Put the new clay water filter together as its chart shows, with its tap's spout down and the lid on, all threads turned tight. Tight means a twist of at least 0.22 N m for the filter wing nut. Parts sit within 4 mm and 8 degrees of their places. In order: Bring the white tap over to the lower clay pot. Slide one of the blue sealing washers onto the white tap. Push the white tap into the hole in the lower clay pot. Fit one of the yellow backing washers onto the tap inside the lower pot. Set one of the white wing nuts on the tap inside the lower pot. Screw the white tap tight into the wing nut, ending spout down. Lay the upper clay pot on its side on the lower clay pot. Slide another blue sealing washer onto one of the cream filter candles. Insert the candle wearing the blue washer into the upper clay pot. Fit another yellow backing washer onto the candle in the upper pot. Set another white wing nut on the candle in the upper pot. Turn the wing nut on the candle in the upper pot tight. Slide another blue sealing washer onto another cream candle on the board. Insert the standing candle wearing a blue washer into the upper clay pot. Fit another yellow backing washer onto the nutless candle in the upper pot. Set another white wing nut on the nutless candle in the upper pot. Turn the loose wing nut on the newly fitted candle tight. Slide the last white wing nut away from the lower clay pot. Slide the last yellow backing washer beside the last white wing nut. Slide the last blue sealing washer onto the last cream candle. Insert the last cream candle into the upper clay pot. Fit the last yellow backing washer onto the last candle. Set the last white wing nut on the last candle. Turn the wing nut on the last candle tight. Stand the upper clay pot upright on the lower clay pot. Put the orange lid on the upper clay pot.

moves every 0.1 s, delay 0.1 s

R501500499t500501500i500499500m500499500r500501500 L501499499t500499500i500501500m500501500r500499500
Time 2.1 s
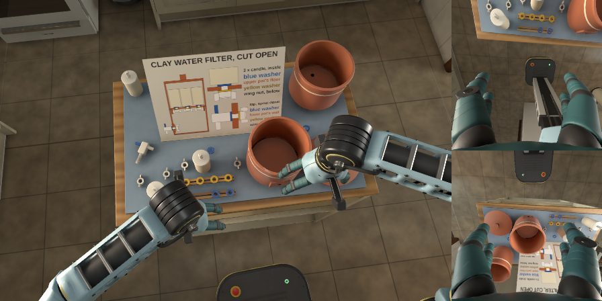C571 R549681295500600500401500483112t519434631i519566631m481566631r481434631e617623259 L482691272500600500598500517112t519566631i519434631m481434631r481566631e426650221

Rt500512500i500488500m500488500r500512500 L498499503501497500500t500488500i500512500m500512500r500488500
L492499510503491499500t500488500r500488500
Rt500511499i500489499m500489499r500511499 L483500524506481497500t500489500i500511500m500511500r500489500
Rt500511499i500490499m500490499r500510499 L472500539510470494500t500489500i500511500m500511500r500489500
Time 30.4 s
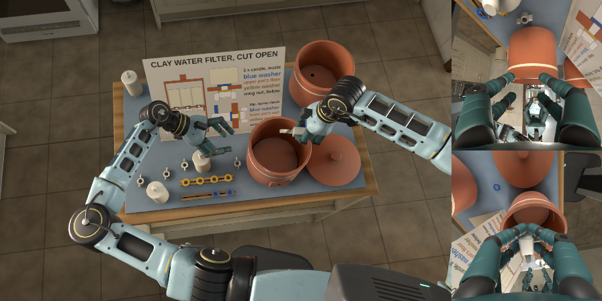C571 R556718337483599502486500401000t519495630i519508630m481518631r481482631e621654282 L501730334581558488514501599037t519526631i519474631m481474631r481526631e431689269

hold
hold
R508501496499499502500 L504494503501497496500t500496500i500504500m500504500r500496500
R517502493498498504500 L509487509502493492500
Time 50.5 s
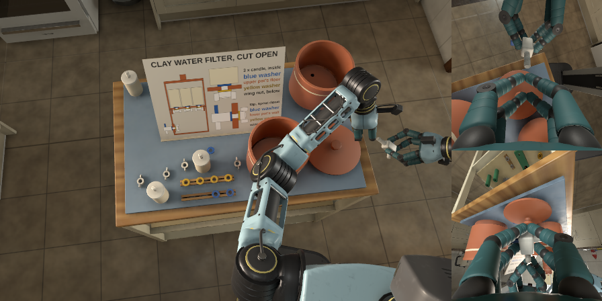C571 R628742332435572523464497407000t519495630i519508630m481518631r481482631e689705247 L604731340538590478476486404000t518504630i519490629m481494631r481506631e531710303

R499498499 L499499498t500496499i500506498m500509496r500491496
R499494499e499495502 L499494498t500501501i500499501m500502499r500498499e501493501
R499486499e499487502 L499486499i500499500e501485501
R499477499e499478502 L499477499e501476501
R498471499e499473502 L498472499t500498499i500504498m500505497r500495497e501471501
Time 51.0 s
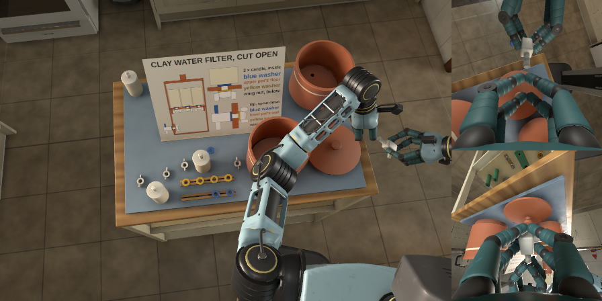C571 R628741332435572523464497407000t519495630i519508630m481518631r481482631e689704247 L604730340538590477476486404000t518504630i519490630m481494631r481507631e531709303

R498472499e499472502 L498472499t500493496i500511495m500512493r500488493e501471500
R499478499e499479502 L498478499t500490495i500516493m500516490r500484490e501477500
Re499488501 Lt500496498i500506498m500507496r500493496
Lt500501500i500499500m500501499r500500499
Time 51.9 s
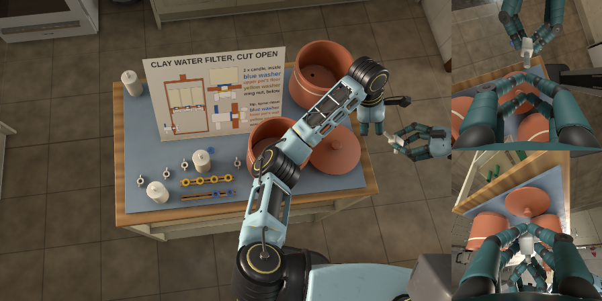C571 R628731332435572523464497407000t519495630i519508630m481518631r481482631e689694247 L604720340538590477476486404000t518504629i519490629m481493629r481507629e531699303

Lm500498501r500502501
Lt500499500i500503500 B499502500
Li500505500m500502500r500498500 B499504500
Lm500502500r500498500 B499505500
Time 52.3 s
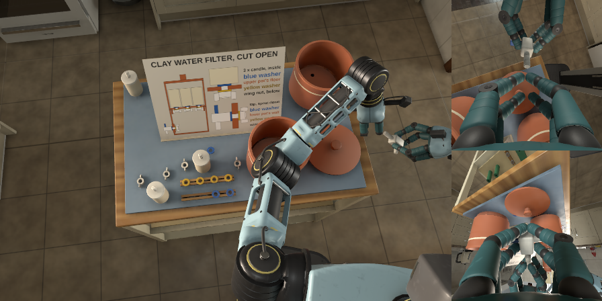C571 R628731332435572523464497407000t519495630i519508630m481518631r481482631e689694247 L604720340538590477476486404000t518505631i519490631m481490631r481510631e531699303

Li500505500m500498500r500502500 B499506500
Lt500495498i500507497m500504498r500496498 B498507500
Lt500492497i500510495m500509496r500491496 B497508500
Lt500496498i500504497m500504499r500496499 B497509500
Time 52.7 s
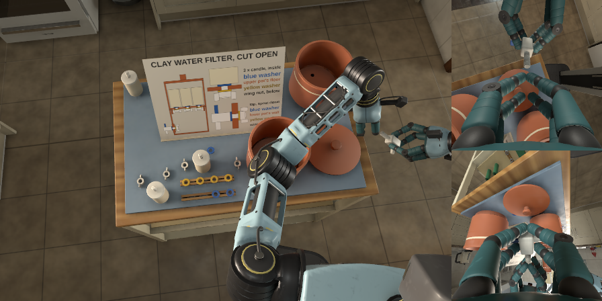C571 R625731332435572523464497407000t519495630i519508630m481518631r481482631e687694247 L601720340538590477476486404000t518506631i519493632m481491630r481509630e528699303

B497510499
R498499499 B497511499
B497511500
Li500504498 B497510500
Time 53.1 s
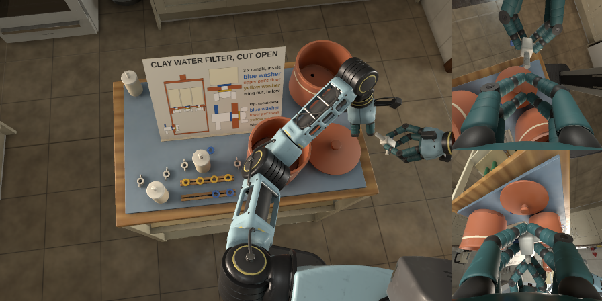C571 R621731331435572524463497407000t519495630i519508630m481518631r481482631e683694246 L597720339538590477476486404000t518504631i519492631m481493630r481507630e524699303

Lm500502499r500498499 B497510500
B497509500
Lt500498499 B498509500
B498507500
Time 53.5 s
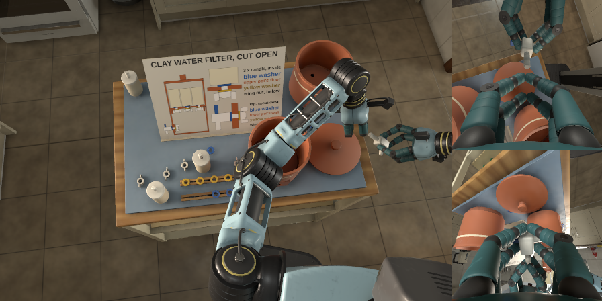C571 R616731331435572524463497407000t519495630i519508630m481518631r481482631e678694245 L593720339538590477476486404000t518504631i519492631m481493630r481507630e520699302

B498507500
B499505500
B499504499
hold
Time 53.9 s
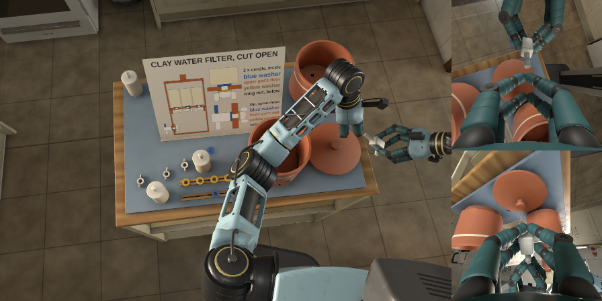C571 R613731331435572524463497407000t519495630i519508630m481518631r481482631e675694245 L590720338538590477476486404000t518505631i519492631m481493630r481507630e517699302

hold
B500501501
B499503500
Li500504498 B499504500
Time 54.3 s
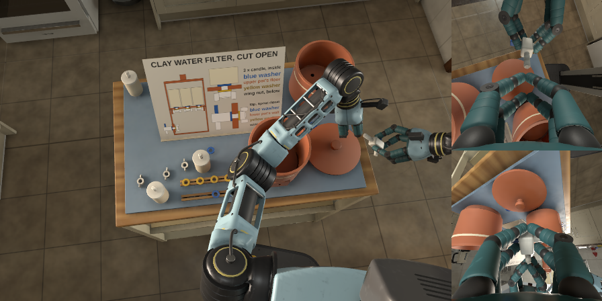C571 R613731330435572524463497407000t519495630i519508630m481518631r481482631e675694245 L590720338538590477476486404000t518505631i519492631m481493630r481507630e516699302

R497499499500500500500 B499505500
Lt500498499 B498507500
B497509500
B497509500
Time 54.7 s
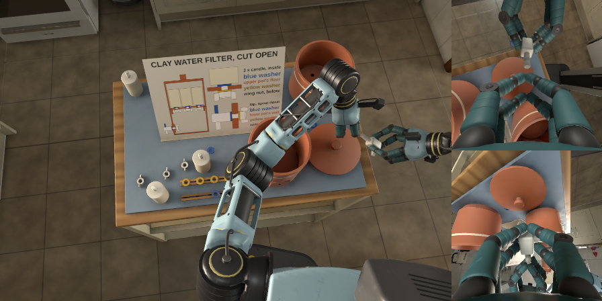C571 R611731330435572524463497407000t519495630i519508630m481518631r481482631e672694245 L587720338538590477476486404000t518505631i519492630m481493630r481507630e514699302

Li500503499 B498509500
B497510499
B497511499
B497510500
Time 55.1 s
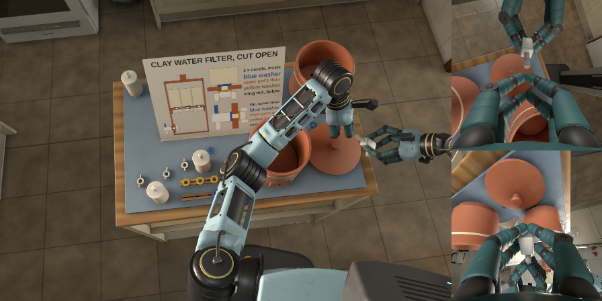C571 R607731330435572524463497407000t519495630i519508630m481518631r481482631e668694245 L583720338538590477476486404000t518505630i519492631m481493630r481507630e510699302

B497510500
B497510500
B498509500
B498508500
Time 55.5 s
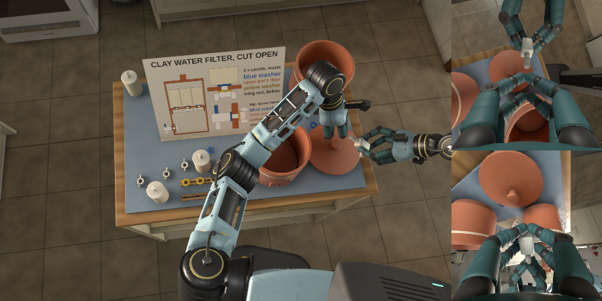C571 R602731329435572524463497407000t519495630i519508630m481518631r481482631e664694244 L579720337538590477476486404000t518505630i519491631m481493630r481507630e506699301

B498507500
B498505500
B499504500
hold
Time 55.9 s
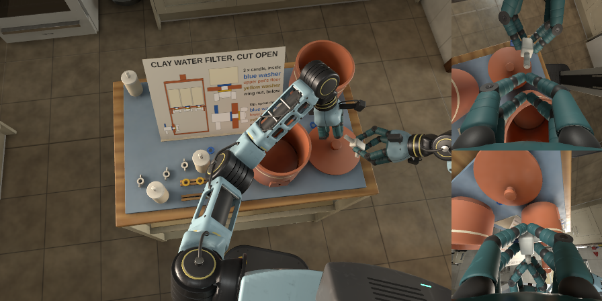C571 R599731329435572524463497407000t519495630i519508630m481518631r481482631e661694244 L576720337538590477476486404000t518505630i519491631m481493630r481507630e503699301

hold
B500501500
B499503500
B498505500
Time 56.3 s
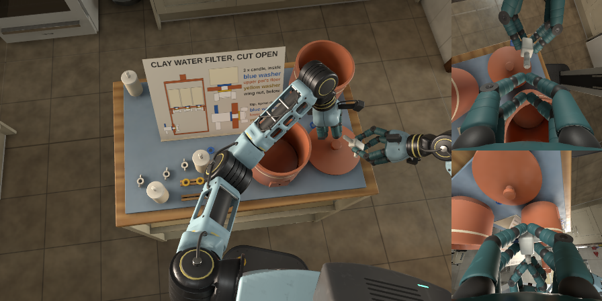C571 R599731329435572524463497407000t519495630i519508630m481518631r481482631e660694244 L575720337538590477476486404000t518505630i519491631m481493630r481507630e502699301

B498506500
B498507500
B498509499
B497510499
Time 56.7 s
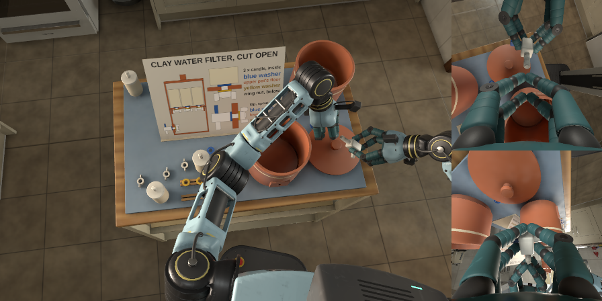C571 R596731329435572524463497407000t519495630i519508630m481518631r481482631e658694244 L573720337538590477476486404000t518505630i519491631m481493630r481507630e500699301

B497510500
B497510500
B498510500
B498509500
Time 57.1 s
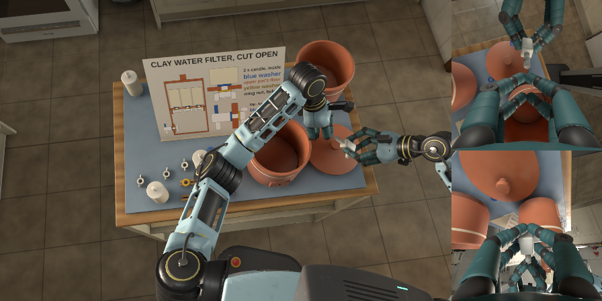C571 R592731329435572524463497407000t519495630i519508630m481518631r481482631e654694243 L569720336538590477475486404000t518505630i519491631m481493630r481507630e495699300

B498508500
B498507500
B498505500
B498503500
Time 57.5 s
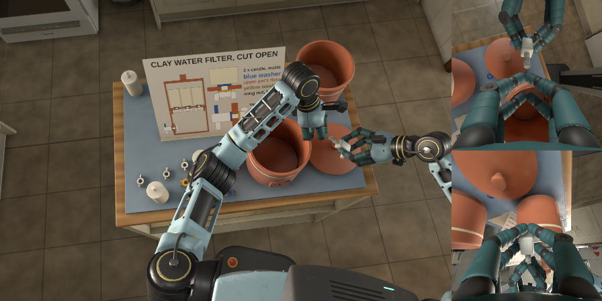C571 R589731329435572524463497407000t519495630i519508630m481518631r481482631e650694243 L565720337538590477475486404000t518505630i519491631m481493630r481507630e492699300

hold
hold
hold
hold
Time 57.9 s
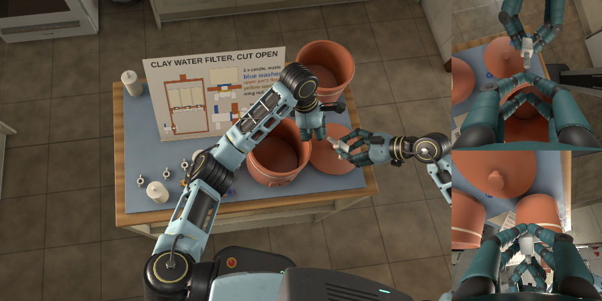C571 R588731328435572524463497407000t519495630i519508630m481518631r481482631e649694243 L564720336538590477475486404000t518505630i519491631m481493630r481507630e491699300

hold
hold
L490499495502500501500t500499499e490501502
L481499491504499503500t500505500i500497499m500497500r500503500e477503503
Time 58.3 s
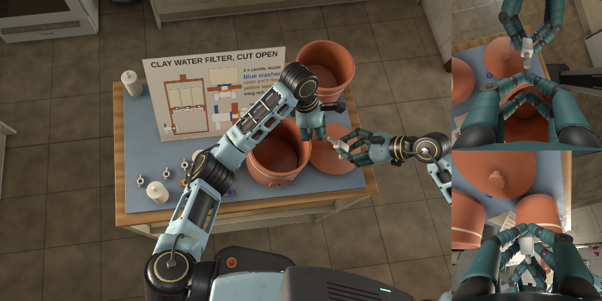C571 R588731328435572524463497407000t519495630i519508630m481518631r481482631e649694243 L564720336538590477475486404000t518505630i519491631m481493630r481507630e491699300

L463499483508499506500t500514501i500489500m500489501r500511501e456504505
L448499475510499510500t500518501i500485501m500486501r500514501e439500505
L435499468512500512500i500488501m500488501e425490506
L429499464513500514500t500506500e419477504
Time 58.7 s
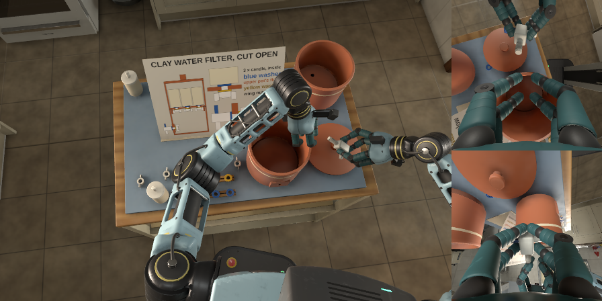C571 R588731328435572524463497407000t519495630i519508630m481518631r481482631e649694243 L556720332534593485477492403018t518517631i519483631m481485631r481515631e480701301

L426500463513500515500i500498500r500503500e419464501
L426502463512500516500e427467493
L430509465510500517500e438470488
L436519468509500518500t500499500i500501500e450478485
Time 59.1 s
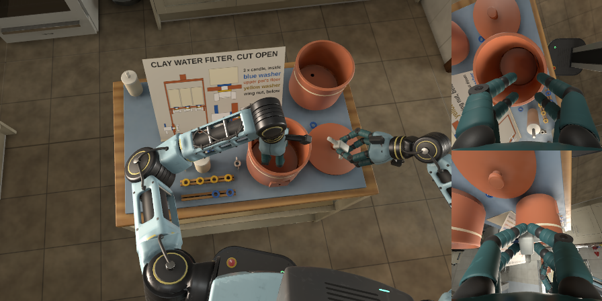C571 R588731328435572524463497407000t519495630i519508630m481518631r481482631e649694243 L533720322519598501478505403030t518523631i519477631m481478631r481521631e454693301

L447535473508500519500e467489486
L457551478506500520500
L465563482503500520500
L469570484501499520500
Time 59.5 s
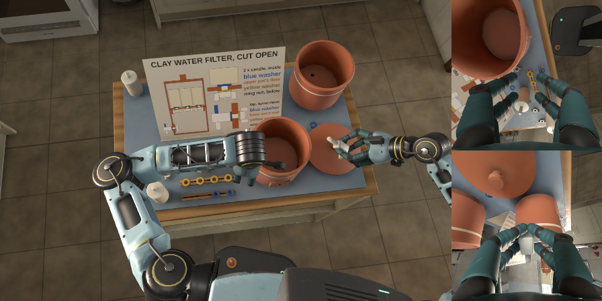C571 R587731328435572524463497407000t519495630i519508630m481518631r481482631e649694243 L514729313500599511477511403028t518522631i519478631m481478631r481522631e440688297

L472571486498498519500
L475567487497498517500
L480554489496498513500
L485539491497498509500
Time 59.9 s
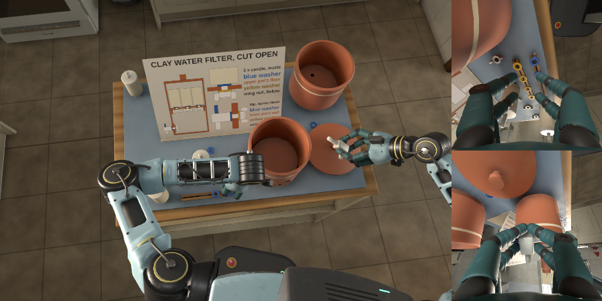C571 R588731328435572524463497407000t519495630i519508630m481518631r481482631e649694243 L505752309479597510477505403028t518522631i519478631m481478631r481522631e441695294

L491522494498499505500
hold
L498503499500500501500
hold
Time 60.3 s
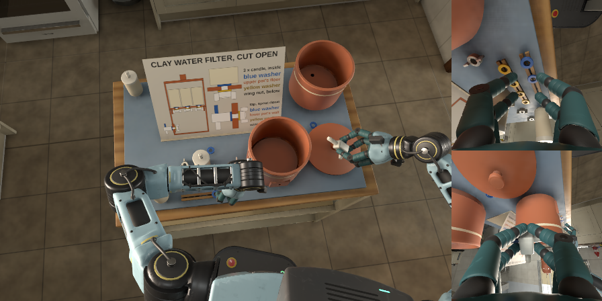C571 R588731328435572524463497407000t519495630i519508630m481518631r481482631e649694243 L501762307470595507478500402028t518522631i519478631m481478631r481522631e442699292

hold
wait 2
L500503499
L500509499
L501516499
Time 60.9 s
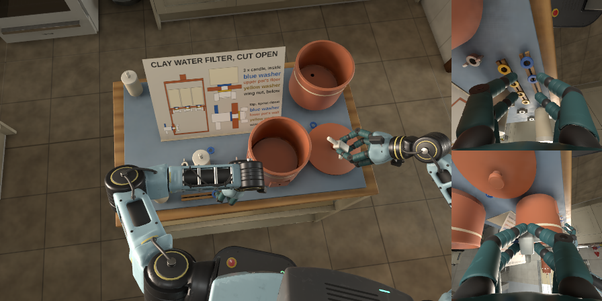C571 R588731328435572524463497407000t519495630i519508630m481518631r481482631e649694243 L501762307470595507478500402028t518522631i519478631m481478631r481522631e442699292

L501521499
L501520499e506505500
L501516498e505503501
L501509498
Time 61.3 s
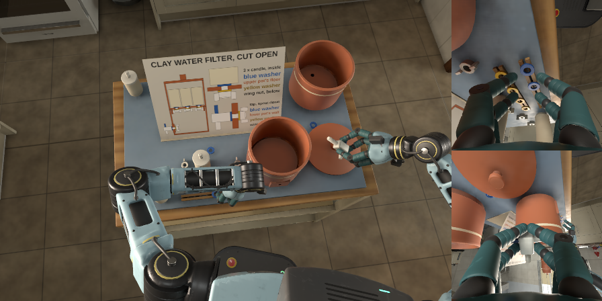C571 R588731328435572524463497407000t519495630i519508630m481518631r481482631e649694243 L501768307470595506478500402028t518522631i519478631m481478631r481522631e443701292

hold
hold
L499500500
hold
hold
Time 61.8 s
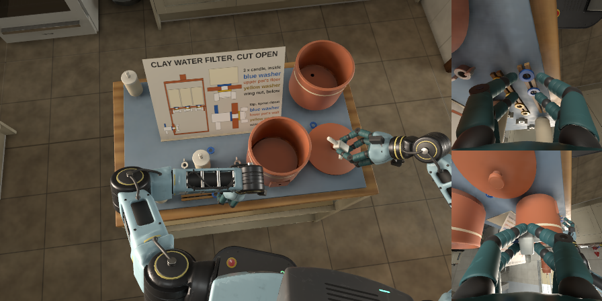C571 R588731328435572524463497407000t519495630i519508630m481518631r481482631e649694243 L501770307470595507478500402028t518522631i519478631m481478631r481522631e444701292

hold
L498500499
hold
hold
hold
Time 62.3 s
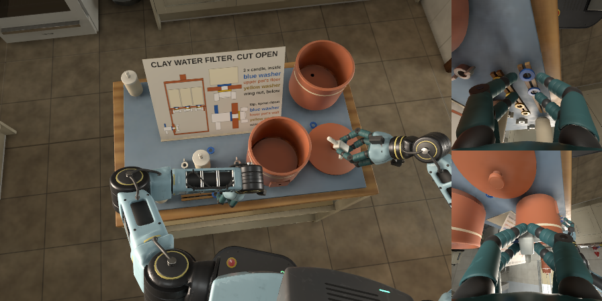C571 R588731328435572524463497407000t519495630i519508630m481518631r481482631e649694243 L501771307470595507478500402028t518522631i519478631m481478631r481522631e444701292

hold
Lt500495500i500505500m500505500r500495500
hold
Lt500494500i500505500m500505500
Lt500494500i500505500m500505500r500495500
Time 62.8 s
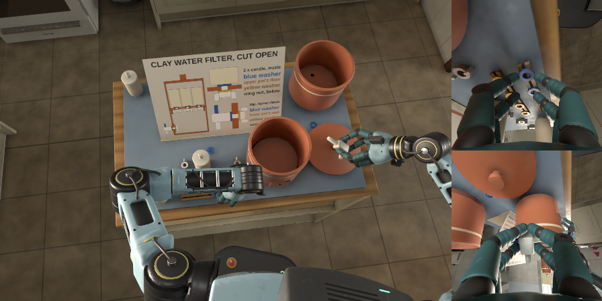C571 R588731328435572524463497407000t519495630i519508630m481518631r481482631e649694243 L501771307470595507478500402020t518518631i519482631m481482631r481518631e444701292

Lt500497500i500505500m500505500r500495500
Lt500500499i500500499m500505500
Lt500501499i500500499m500505500r500495500
Lm500505500r500495500
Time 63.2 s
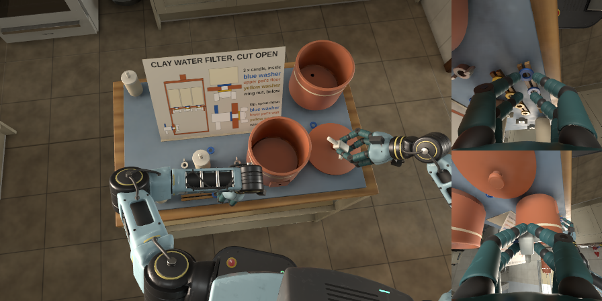C571 R588731328435572524463497407000t519495630i519508630m481518631r481482631e649694243 L501770307470595507478500402018t518516631i519483631m481487631r481513631e444701292

Lm500505500r500495500
Lm500505500r500495500
Lm500505500r500495500
Lt500498500i500503499m500503499r500498499
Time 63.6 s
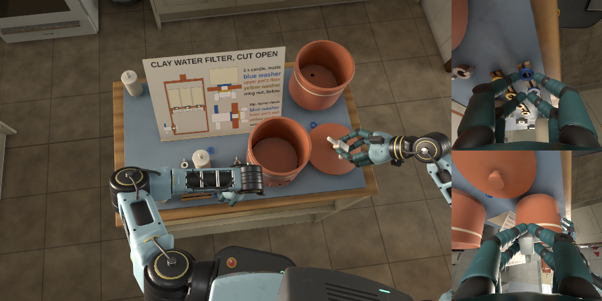C571 R588731328435572524463497407000t519495630i519508630m481518631r481482631e649694243 L501771307470595507478500402018t518517631i519482631m481493631r481508631e444701292

Lt500495498i500509497m500508496r500493496
hold
R496499496500498500500 L500499500t500495499r500493497
R489498490500494499500 L499498500t500496499i500505498m500508496r500492496
R477497478500487499500 L500494499501499500500t500497499i500506498m500509495r500490496
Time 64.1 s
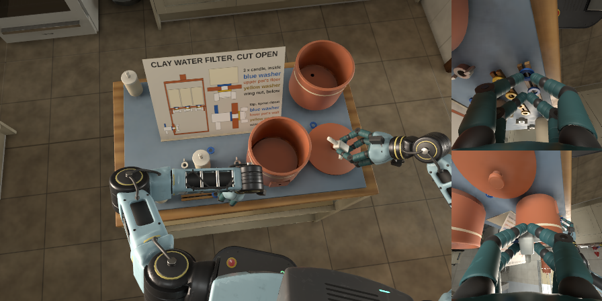C571 R587731328435572524463497407000t519495630i519508630m481518631r481482631e649694243 L501770307470595507478500402008t518512629i519489629m481495631r481507630e444701292

R463495465500478499500 L500487499501498499500t500498499i500504499m500507496r500492497
R452494455500471499500 L506476497501494494500m500507497
R446494449500467500500 L513463495500488486500
R450494453500470501500 L522452492500480477500t500497499m500509496r500492496
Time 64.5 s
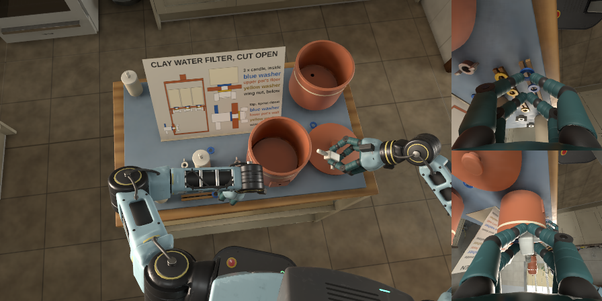C571 R578730319432573511482498402000t519495630i519508630m481518631r481482631e648695244 L502767307471596507480501402007t518512630i519489629m481494630r481506630e443700292

R460495462499476501500 L530444490498473470500t500496499i500506498m500511495r500490495
R474497474499484501500 L535439488496467465500t500495498i500508497m500513494r500488494
R486498486499491501500 L539437488492465463500t500494498i500510496m500514493r500486493e475485488
R494499493 L540436487488464462500t500492497i500512495m500516492r500484492
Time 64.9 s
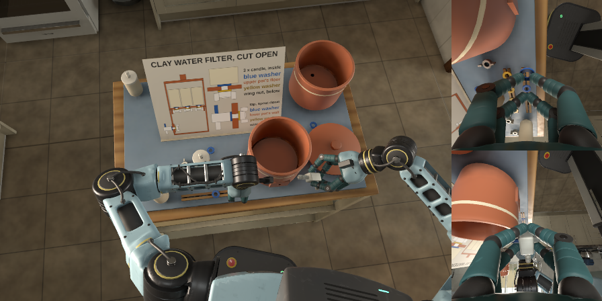C571 R564728306432572491510497401000t519495630i519508630m481518631r481482631e645697248 L511751304499600502506502400007t518512630i519489629m481495630r481506630e436697289

L541435487484464462500t500491496i500514493m500518490r500483490
L541437487480466462500
L541440488478469464500r500483491
L539452490479474469500
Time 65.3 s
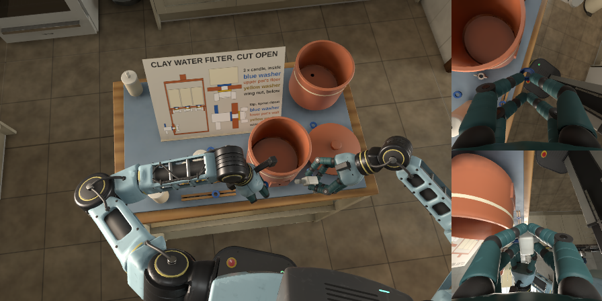C571 R563728304431572488514497401000t519495630i519508630m481518631r481482631e644697249 L524730300540592495541478411007t518512630i519489629m481495630r481505630e429693286

L536467493483481476500
L530484497489488484500
L522495499494494491500
L514501500
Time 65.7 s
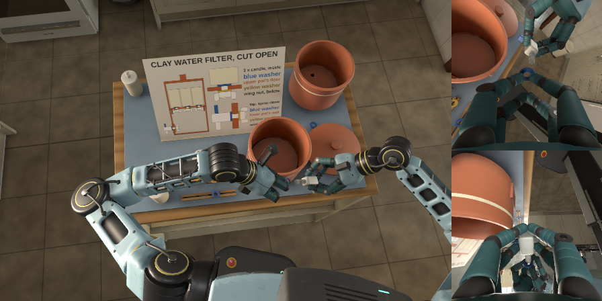C571 R563728304431572488514497401000t519495630i519508630m481518631r481482631e644697249 L537718298565575492550449430007t518512630i519489629m481495630r481506630e429694284

Lt500493497i500511495m500515492r500486493
Lt500497499i500506498m500509496r500491496
Lt500498500i500504499m500507497r500493497
hold
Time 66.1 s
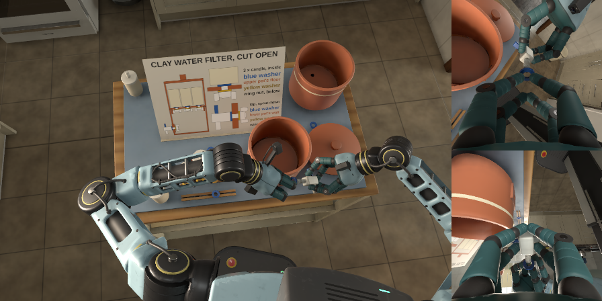C571 R563728304431572488514497401000t519495630i519508630m481518631r481482631e644697249 L540718298568573491549446432007t518512630i519489629m481495630r481506630e431696285

Lt500498499
L500500499
hold
hold
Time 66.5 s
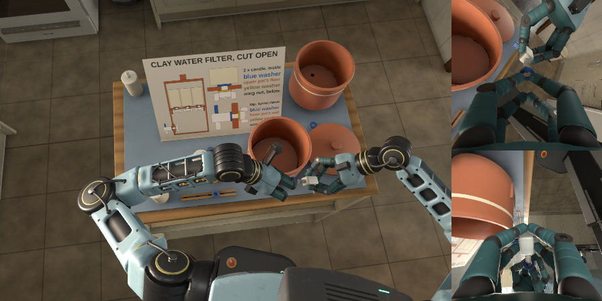C571 R563728304431572488514497401000t519495630i519508630m481518631r481482631e644697249 L540718298568573491549446432007t518512630i519489630m481494631r481506630e431696285

R501500499 L501500499
hold
L500500499
hold
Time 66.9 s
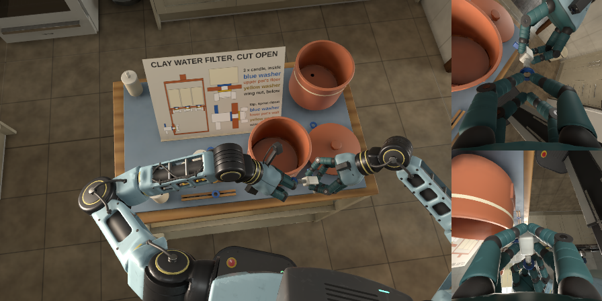C571 R563728304431572488514497401000t519495630i519508630m481518631r481482631e644697249 L541718298568573491549446432007t518512630i519489630m481494631r481506630e431697285

hold
hold
L500492500501500500500t500499500i500502499m500506497r500495497
L499481502502501499500t500504500i500497500m500497499r500503499
L499463504505503498500t500508501i500491501m500487500r500512500
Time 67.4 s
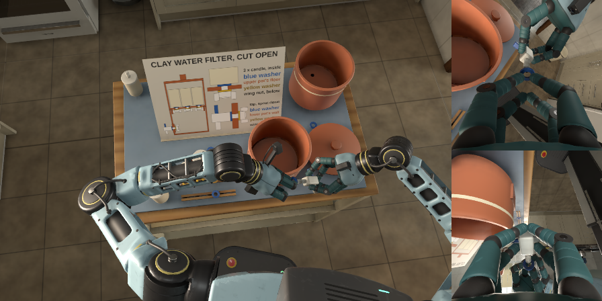C571 R563728304431572488514497401000t519495630i519508630m481518631r481482631e644697249 L540717298568573492549446432007t518512630i519489630m481494631r481507630e431696285

L498447507507505497500t500509502i500489502m500484501r500515501
L497434510510507497500t500506501i500492501
L496427512512508497500
L494425515515510496500
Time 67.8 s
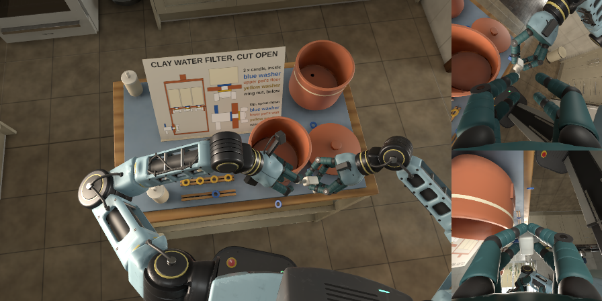C571 R563728304431572488514497401000t519495630i519508630m481518631r481482631e644697249 L540701301570572494544451425026t518521631i519479631m481480631r481520631e432692289

L491425518518511495500
L486427523522513495500
L481430527525514496500
L473437531529515497500
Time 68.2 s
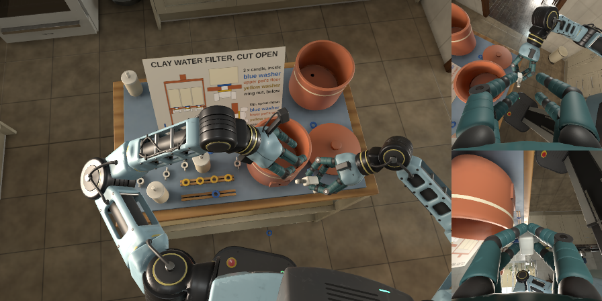C571 R563728304431572488514497401000t519495630i519508630m481518631r481482631e644697249 L537677308572569499532465412027t518522631i519478631m481478631r481522631e436684295

L465447535532515498500
L455465537535516500500
L447483537537515502500
L442506533535514504500
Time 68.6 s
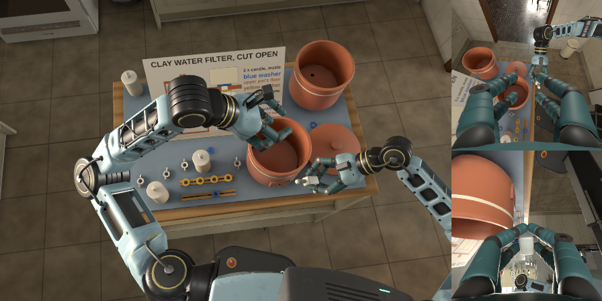C571 R563728304431572488514497401000t519495630i519508630m481518631r481482631e644697249 L526661319575566510515498401027t518522631i519478631m481478631r481522631e434678296

L440524529532512506500e454505449
L441540523528510508500e451499437
L444549517524508509500e450482426
L455549510519506509500e465484439
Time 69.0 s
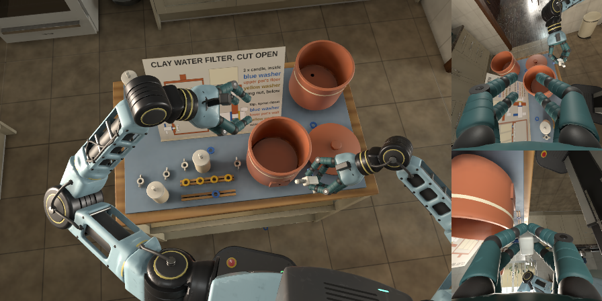C571 R563728304431572488514497401000t519495630i519508630m481518631r481482631e644697249 L507668329574563523502533405027t518522631i519478631m481478631r481522631e421680281

L467544505514505508500e482503459
L474541502511504507500
L474545502509503507500
L471555502509502507500
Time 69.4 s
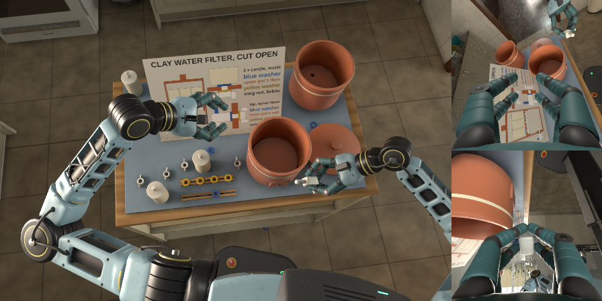C571 R563728304431572488514497401000t519495630i519508630m481518631r481482631e644697249 L496682332571564530493548413027t518522631i519478631m481478631r481522631e412680265

L470563500508502507500
L471568498507502507500
L476561497506502506500
L483549497504501505500
